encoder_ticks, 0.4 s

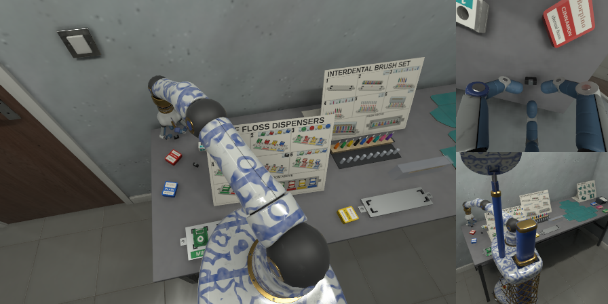R joints -21 75 8 42 -9 63 -52, 644 263 32, 0 0 -100, 18 98 0, 33, tips 0 -24 132, 21 12 133, -21 12 133. Torso joints 567. Base. Head -10 57. Camera 10 139 798, 54 -10 -83, -17 -98 0
1805,2906,2140,2523,1948,2766,1453,33,0,-24,132,21,12,133,-21,12,133,567,0,0,2048,1935,2692

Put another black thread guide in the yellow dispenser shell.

1805,2937,2139,2495,1947,2762,1449,33,0,-25,133,21,12,133,-21,12,133,567,0,0,2048,1935,2692
